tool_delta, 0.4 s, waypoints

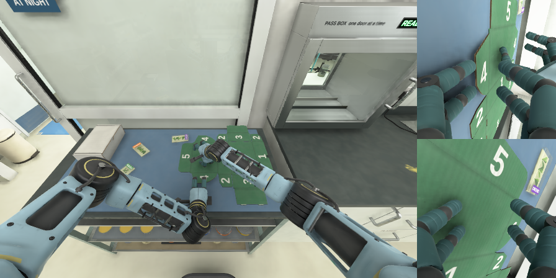R -38 603 496, -34 76 55, -41 -65 65, 56, tips 19 -36 131, 19 36 131, -19 36 131, -19 -36 131. L -36 608 336, 0 45 90, 0 -90 45, 26, tips 19 21 131, 19 -20 131, -19 -21 131, -19 21 131. Base. Head 0 45. Camera 1528, 0 71 71, 100 0 0

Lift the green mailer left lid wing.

R499489509501500500521t500479499i500500500m500500500r500479499 L501508519501501500501t500500500i500500500m500500500r500500500 B500500500 E500500
